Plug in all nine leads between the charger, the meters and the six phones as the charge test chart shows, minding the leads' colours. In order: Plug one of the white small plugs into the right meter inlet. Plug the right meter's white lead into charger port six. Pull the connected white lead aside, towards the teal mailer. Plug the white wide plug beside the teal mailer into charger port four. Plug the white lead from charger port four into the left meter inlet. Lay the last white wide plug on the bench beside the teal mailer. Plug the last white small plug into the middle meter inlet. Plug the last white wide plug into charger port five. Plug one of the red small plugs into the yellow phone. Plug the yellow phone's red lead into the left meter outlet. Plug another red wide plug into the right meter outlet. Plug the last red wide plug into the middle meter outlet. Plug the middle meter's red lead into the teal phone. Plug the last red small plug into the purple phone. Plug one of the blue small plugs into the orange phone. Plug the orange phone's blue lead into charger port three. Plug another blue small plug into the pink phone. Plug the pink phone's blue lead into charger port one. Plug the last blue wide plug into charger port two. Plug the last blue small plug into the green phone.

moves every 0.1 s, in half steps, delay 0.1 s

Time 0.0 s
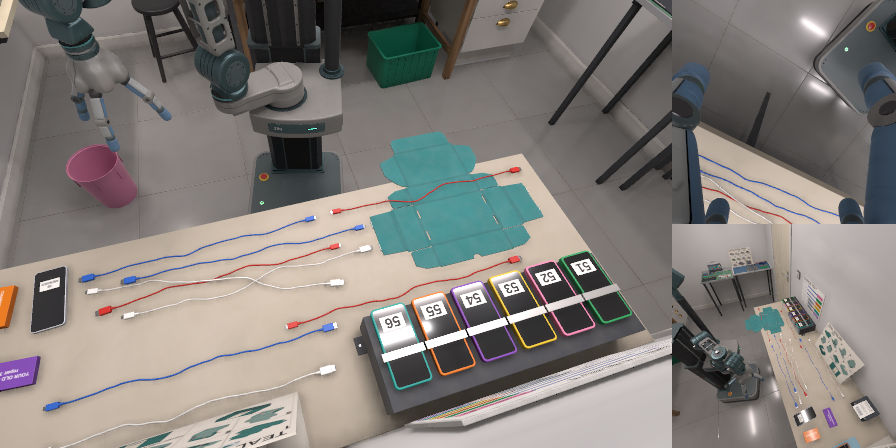C560 R382650407500600500600500502160t500407658i593500658m500593658r407500658e425594464

hold
R516500499e519500498
R542500497e533500501
R572500490e528500512
R593500489498502499500e506500519
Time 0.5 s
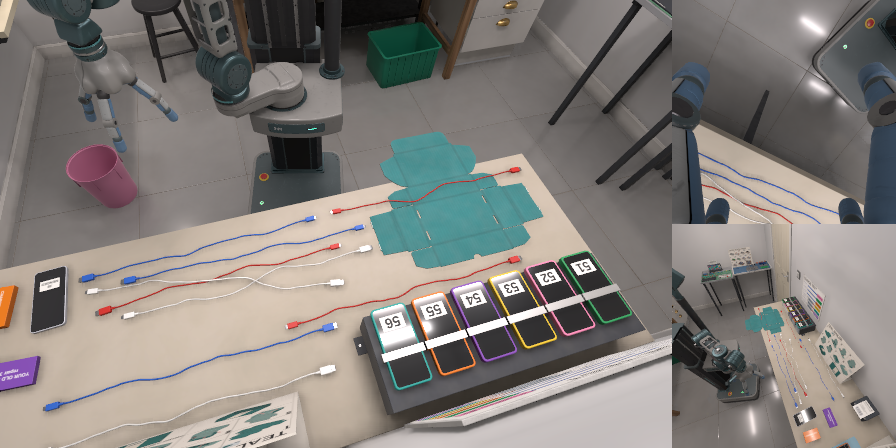C560 R390650406500600500600500502160t500407658i593500658m500593658r407500658e430594465

R604506490496504498500e500500522
R610510491496504496500e509500522
R613512490495504493500e515502523
R613512490493506492500e520504523
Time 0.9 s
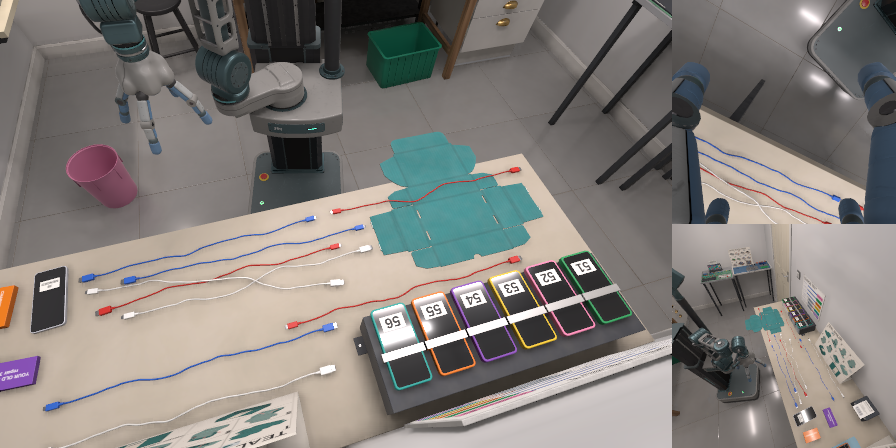C560 R412650404500600497600500499160t500407658i593500658m500593658r407500658e432594470

R611510489491506491500
R612510487488508492500
R612508487488510492500
R614506488487510491500
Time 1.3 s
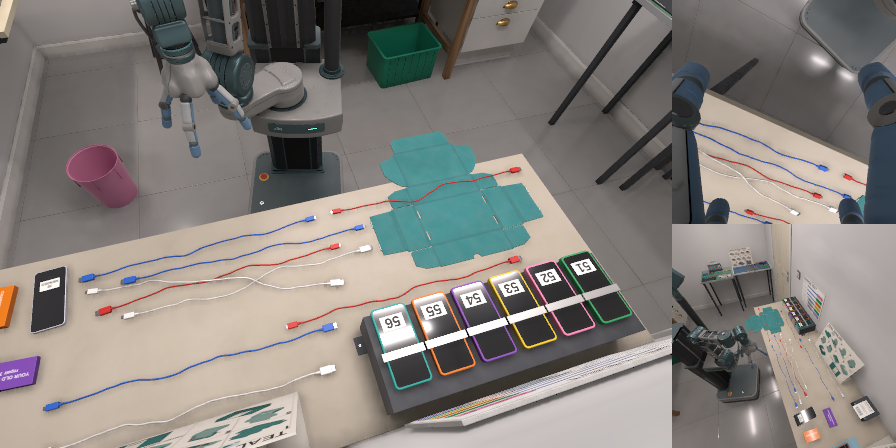C560 R436651401504599489600495493160t500407658i593500658m500593658r407500658e438597476

R611504489485510490500
R610504491485512490500
R611504489483514489500
R611504489481514488500
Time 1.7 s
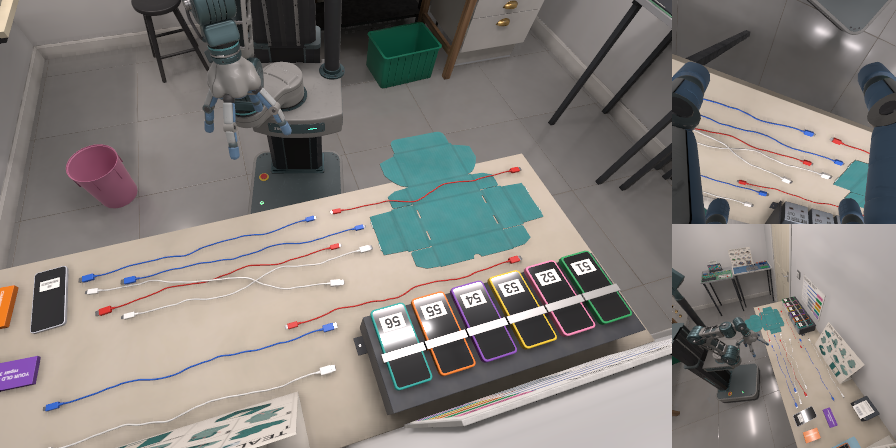C560 R459652399509597477598487485160t500407658i593500658m500593658r407500658e444602482

R610504491479516487500
R610502491479516487500
R610502491477518488500
R612504492475520487500
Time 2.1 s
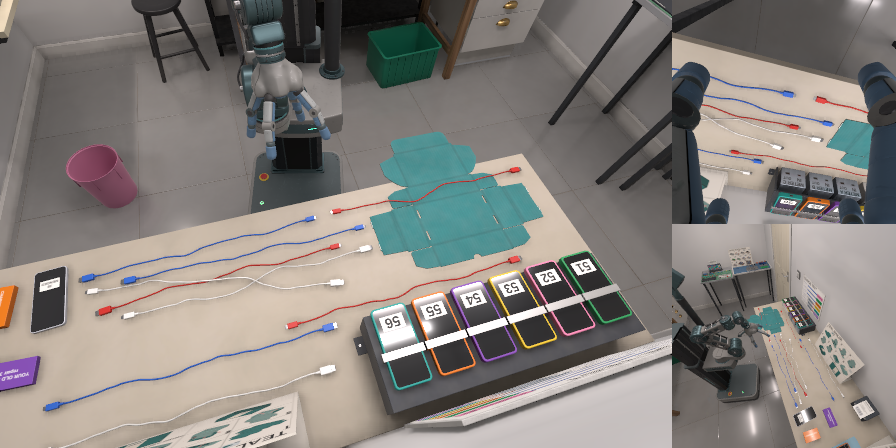C560 R482652396514591461594476476160t500407658i593500658m500593658r407500658e456611488

R614504492473520486500
R611502493473520486500
R606502493473522486500
R600504492473522486500
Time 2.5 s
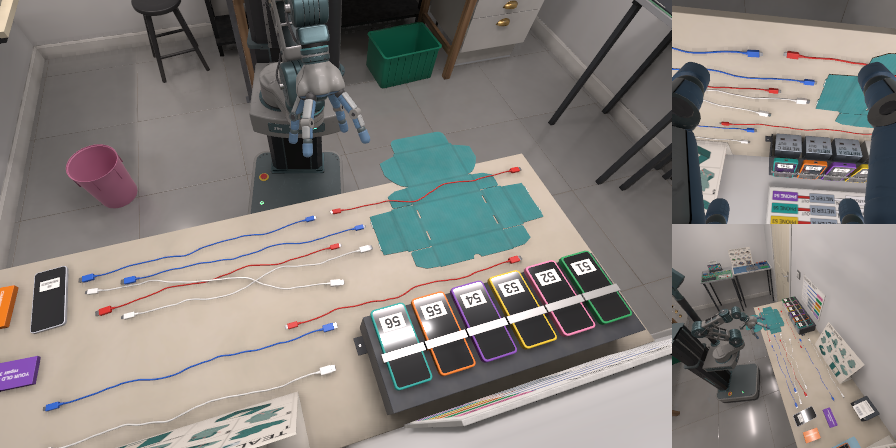C560 R505653394515581443586461467160t500407658i593500658m500593658r407500658e472613497

R583504495475518487500
R563502496480514490500
R539498497488508494500
hold
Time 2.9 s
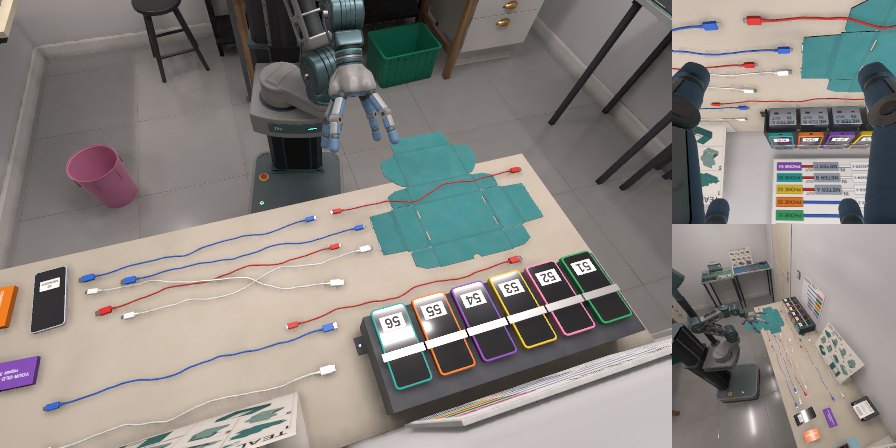C560 R519653392513571431579451464160t500407658i593500658m500593658r407500658e475608499

R503500499
hold
hold
hold
hold
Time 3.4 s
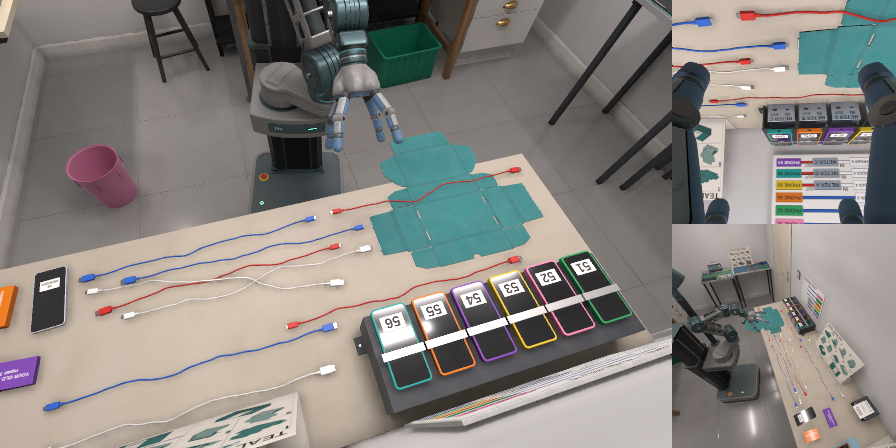C560 R519653392513571431579450464160t500407658i593500658m500593658r407500658e475608499

B505500494
B517500480
B531499462
B543498446
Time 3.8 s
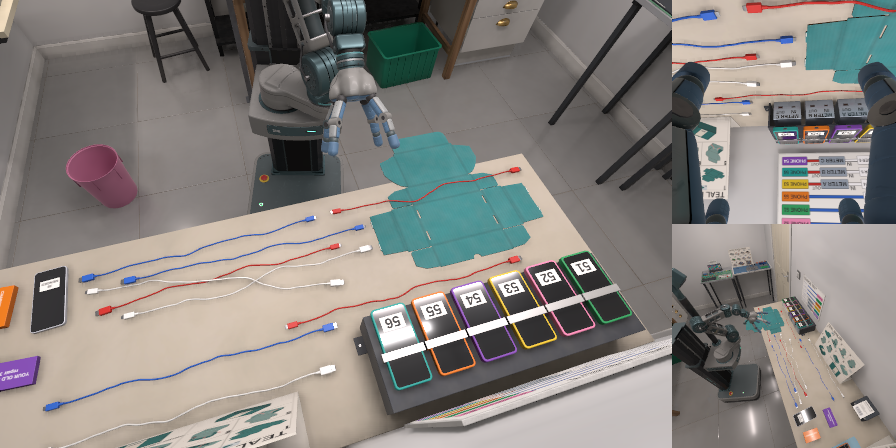C560 R513653383509571430577450460160t500407658i593500658m500593658r407500658e475608492

R497502496 B549497439
B549497441
B543498449
B532499464
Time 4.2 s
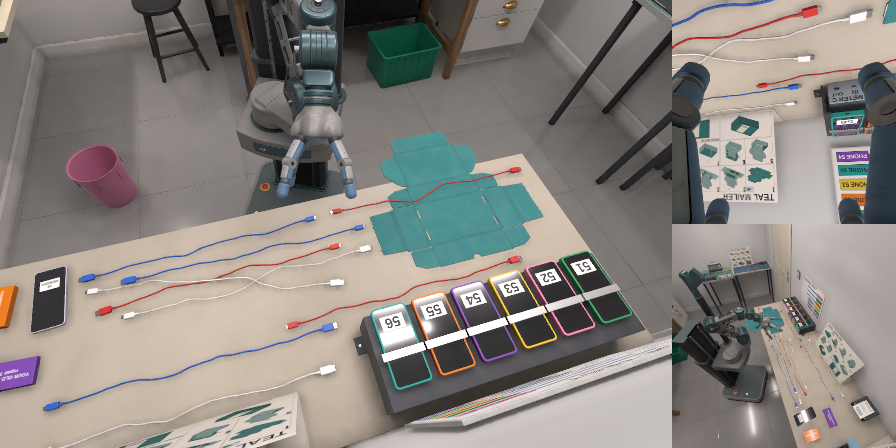C560 R490653354497571430569450447160t500407658i593500658m500593658r407500658e472608469

B517499482
R504496504 B506500501
R504496506 B506500518
B512500532
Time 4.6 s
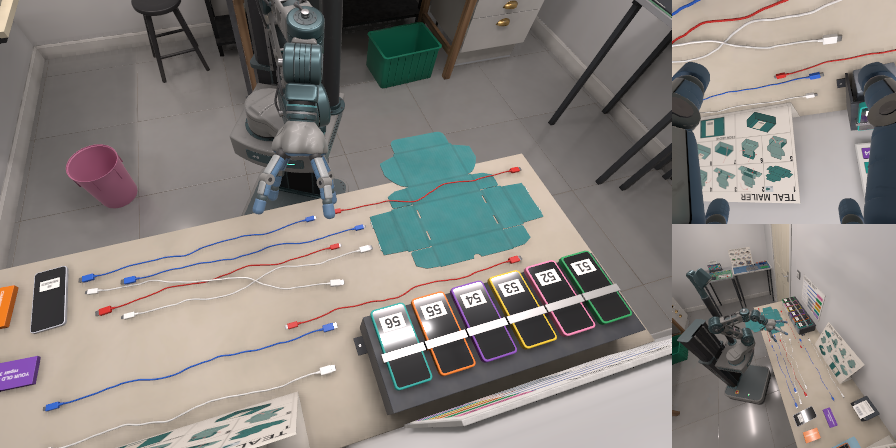C560 R488653350496571429568450446160t500407658i593500658m500593658r407500658e471608464

R500502496 B518500545
B523501556
B527501566
B529502571
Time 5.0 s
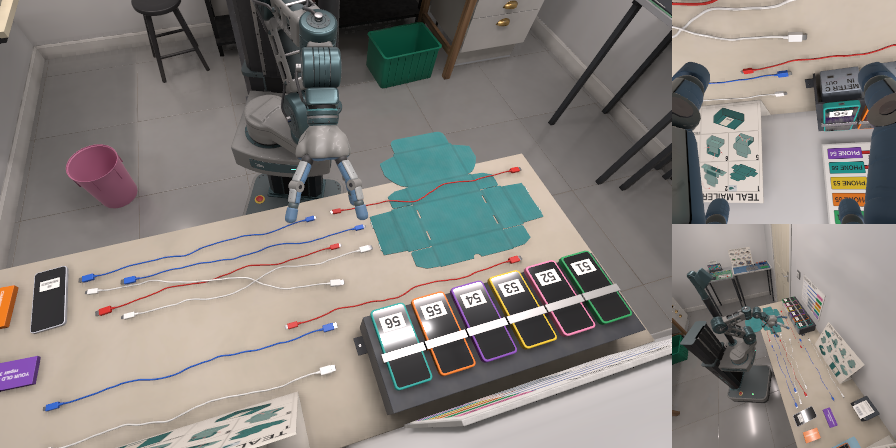C560 R505653346507571430576450458160t500407658i593500658m500593658r407500658e470608456

R500500500 B530502574
B530502573
B529502569
B526502563
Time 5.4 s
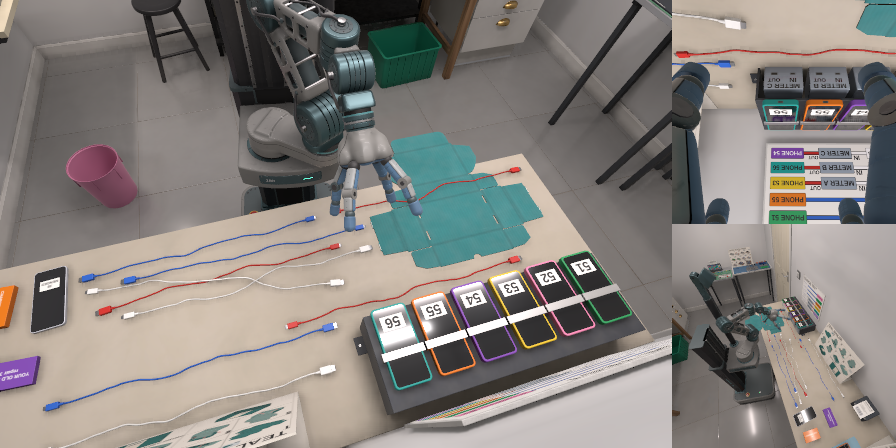C560 R529653346522571433583450475160t500407658i593500658m500593658r407500658e471608446

B522501553
B518501541
B513501528
R498500499 B506500514
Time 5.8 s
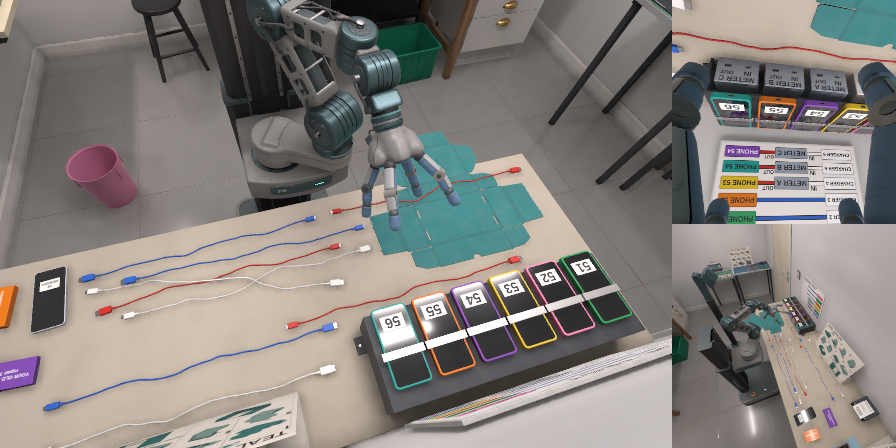C560 R543653348531571437586450486160t500407658i593500658m500593658r407500658e473608440

hold
hold
hold
hold
